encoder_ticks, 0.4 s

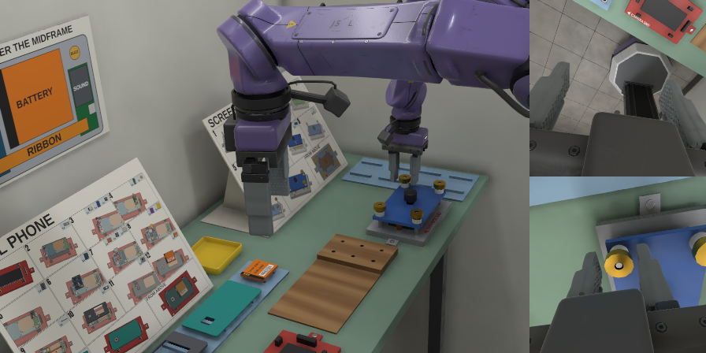R joints 128 13 -34 109 52 -31 43, 378 -485 69, 0 0 -100, -96 29 0, 38. L joints 152 36 33 89 -13 -101 57, 518 277 394, 0 0 -100, 0 -100 0, 94. Torso joints 797. Base. Camera 328 1031 803, 22 -88 -43, -97 -21 -7
3507,2198,1666,3289,2642,1691,2538,38,3776,2458,2424,3062,1904,895,2699,94,797,0,0,2048

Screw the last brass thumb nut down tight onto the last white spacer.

3564,2284,1711,3292,2380,1755,2039,38,3776,2458,2424,3062,1903,895,2698,94,797,0,0,2048
